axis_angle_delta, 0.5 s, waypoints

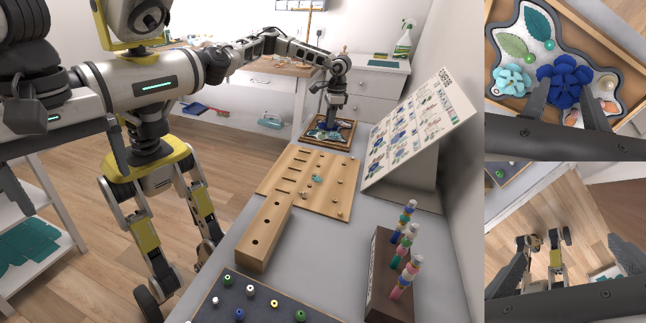R 352 -247 238, 0 0 -100, 0 -100 0, 110. L 282 594 41, 0 0 -100, -64 76 0, 41. Base. Camera 705 -268 457, -61 57 -56, 68 73 0

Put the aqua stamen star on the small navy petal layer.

left position: 0.8 -1.4 2.3; rotation: -0.01 0.02 1.00 3.5; gripper: 4.3
